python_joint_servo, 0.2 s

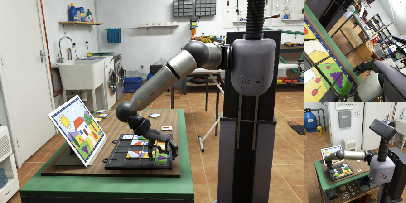R joints 102 1 -46 77 -109 94 7, 440 -281 845, 1 11 -99, -28 95 10, 63, tips 13 1 105, 20 77 105, 6 77 105, -8 34 55. Torso joints 770. Base. Camera 1198 -40 1266, -91 -32 -27, -33 94 -4
arm.servo_j([1.784, 0.023, -0.799, 1.336, -1.900, 1.637, 0.122])
arm.gripper.move(0.063)
arm.move_thumb(0.013, 0.001, 0.105)
arm.move_index(0.020, 0.077, 0.105)
arm.move_middle(0.006, 0.077, 0.105)
arm.move_ring(-0.008, 0.034, 0.055)
torso.move(0.770)
base.move(0.000, 0.000, 0.000)

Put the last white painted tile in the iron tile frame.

arm.servo_j([1.857, -0.006, -0.837, 1.493, -1.939, 1.642, 0.030])
